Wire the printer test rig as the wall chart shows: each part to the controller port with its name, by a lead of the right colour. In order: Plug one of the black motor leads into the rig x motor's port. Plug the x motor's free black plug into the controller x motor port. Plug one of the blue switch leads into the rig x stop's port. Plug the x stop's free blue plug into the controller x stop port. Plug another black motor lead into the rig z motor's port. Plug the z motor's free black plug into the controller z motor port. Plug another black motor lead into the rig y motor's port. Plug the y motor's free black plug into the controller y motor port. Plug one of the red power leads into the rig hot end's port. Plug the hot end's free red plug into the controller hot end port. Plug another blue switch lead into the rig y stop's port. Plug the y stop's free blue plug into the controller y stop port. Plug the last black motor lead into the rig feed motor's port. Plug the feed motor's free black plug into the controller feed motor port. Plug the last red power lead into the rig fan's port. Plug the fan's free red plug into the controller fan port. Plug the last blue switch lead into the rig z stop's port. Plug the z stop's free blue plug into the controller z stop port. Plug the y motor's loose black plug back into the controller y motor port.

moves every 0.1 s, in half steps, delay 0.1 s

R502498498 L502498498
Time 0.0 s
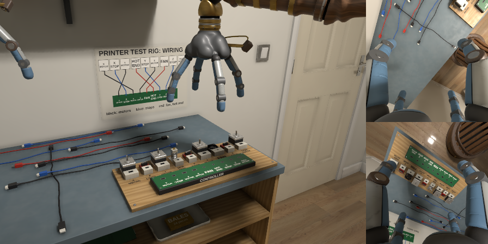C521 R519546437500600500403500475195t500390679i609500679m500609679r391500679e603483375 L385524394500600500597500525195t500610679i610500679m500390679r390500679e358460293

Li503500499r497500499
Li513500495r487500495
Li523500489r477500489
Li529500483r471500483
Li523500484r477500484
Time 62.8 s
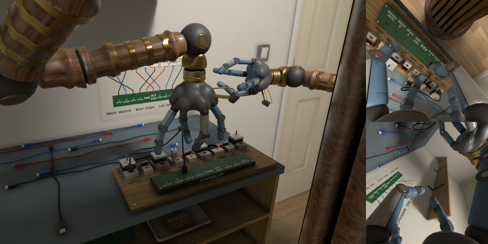C521 R538544484401500487500400500023t500479679i646500658m500522679r356500660e677539416 L508574422500600501545501411025t500522679i596500680m500478679r392500679e418515371

L479416538506500496500i493500500e482448524
L467424563512500494500i493500500e478460506
L452444589520500492500i493500499e474468488
L442458605526500490500e474476476
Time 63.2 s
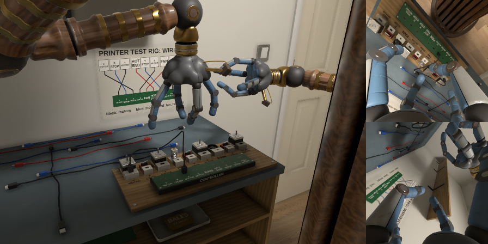C521 R538544484401500487500400500023t500479679i646500658m500522679r356500660e677539415 L502559437504599510545507411025t500522679i587500679m500478679r392500679e413505373

L440464609528500491500e480484476
L450470589524498492500e488492482
L465478561518500496500e492496488
L481488534512500498500e496500492
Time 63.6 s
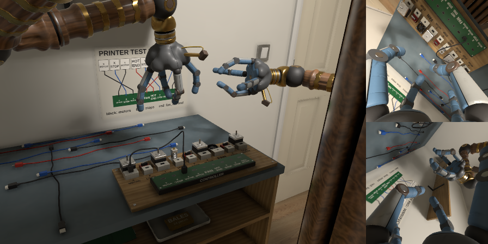C521 R538544484401500487500400500023t500479679i646500658m500522679r356500660e677539415 L491552457509596526546519413025t500522679i585500679m500478679r392500679e410503370

hold
hold
hold
hold
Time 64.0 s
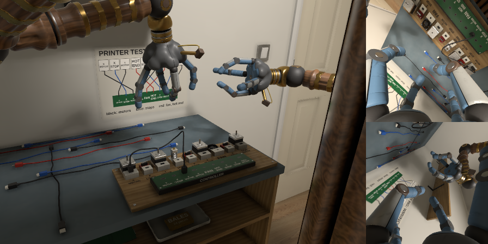C521 R538544484401500487500400500023t500479679i646500658m500522679r356500660e677539415 L491551459509596528546521414025t500522679i585500679m500478679r392500679e410503369

L498500498
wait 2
R516498504 L502520512492500502500t500499500i512500500m500501500r486500494
R532498513 L505544532484502506500t500496500i561500479m500505500r462500478
R538498519 L509572556482502506500t500496500r464500479
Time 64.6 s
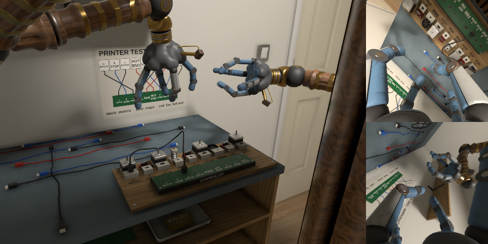C521 R540544485401500487500400500023t500479679i646500658m500522679r356500660e678538415 L491555461508597524546518413024t500522679i592500679m500478679r385500676e412503375

R534500517e510488508 L509594570482498506500t500496498i541500480m500506497r477500485e553510573
R520500508e508490510 L507610558482498506500t500486492i507500496m500520488r498500499e555516565
Re500498506 L503614540484500508500t500498499i503500497m500505498r498500499e555524553
R498496494 L500594520486500508500t500492496i497500503m500513493r504500503e547522541
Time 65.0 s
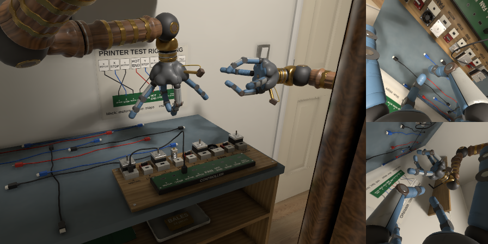C521 R546544488401500487500400500023t500479679i646500658m500522679r356500660e680537415 L492574473504599510545507411008t500515676i644500659m500487675r356500659e421505386

L498564506486500506500t500488492i495500504m500518487r508500506e537512533
L498532500t500484490i494500505m500522484r508500506
Lt500508505i506500495m500488507r494500495
Lm500486508
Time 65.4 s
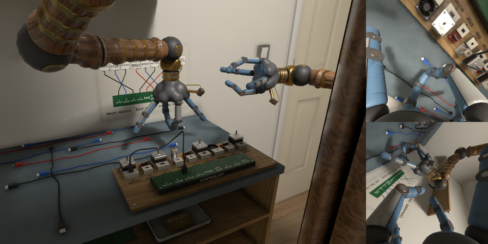C521 R546544488401500487500400500023t500479679i646500658m500522679r356500660e680537415 L492589476500600500545500411000t500509674i638500664m500495671r363500665e429508393

Lt500508505i506500495
Lt500504502i504500496m500493503
Li502500498
L500502498t500503500m500497500
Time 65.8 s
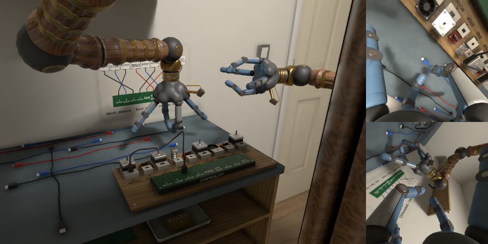C521 R546544488401500487500400500023t500479679i646500658m500522679r356500660e680537415 L492589476500600500545500411015t500518679i645500659m500483679r354500658e429508393

L500516498
L500532498
L500538498
L500538498500498502500
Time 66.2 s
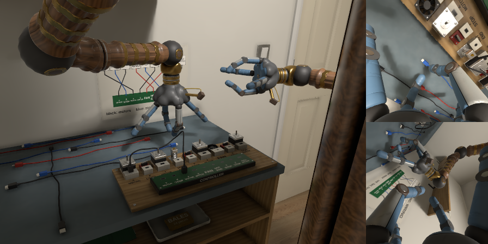C521 R546544488401500487500400500023t500479679i646500658m500522679r356500660e680537415 L492593476501600500545500411021t500520679i646500658m500480679r354500657e430510392

L500538498
L500536498e510510502
L498528498
L498520496
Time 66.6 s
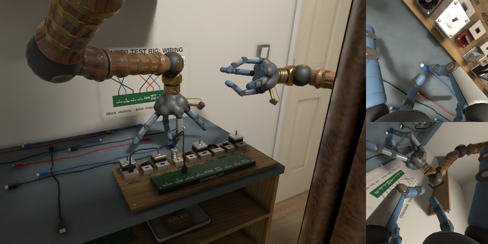C521 R546544488401500487500400500023t500479679i646500658m500522679r356500660e680537415 L492603476500600500546500411021t500521679i646500658m500480679r354500657e433514393

L500512496
L500506496
L500502498
L498500498
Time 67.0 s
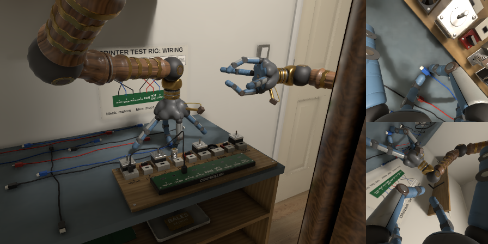C521 R546544488401500487500400500023t500479679i646500658m500522679r356500660e680537415 L492605476500600500546500411021t500520679i646500658m500480679r354500657e434515392

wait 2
Lt500495500m500505500
hold
Lt500495500m500505500
Lt500495500m500505500
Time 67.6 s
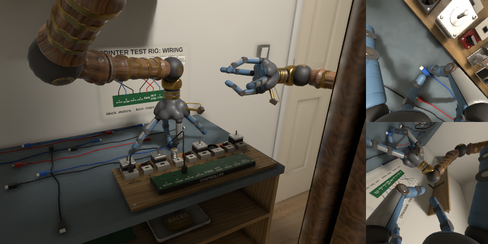C521 R546544488401500487500400500023t500479679i646500658m500522679r356500660e680537415 L492605476500600500546500411013t500516679i646500658m500483679r354500657e434515392

L500502496t500495500m500505500
Lt500497500m500503500
Lt500497497i499500501m500506496r502500501
Lt500493495i494500505m500512493r507500506
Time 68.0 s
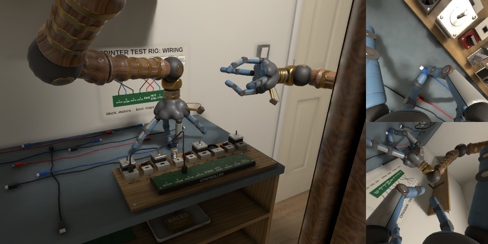C521 R546544488401500487500400500023t500479679i646500658m500522679r356500660e680537415 L492605476500600500546500411008t500513680i646500658m500485680r354500657e433515392

Lt500490493i493500506m500515490r508500506
L498500498i492500506m500514492r508500506
Li492500506r508500506
Lt500491495i492500506r508500505
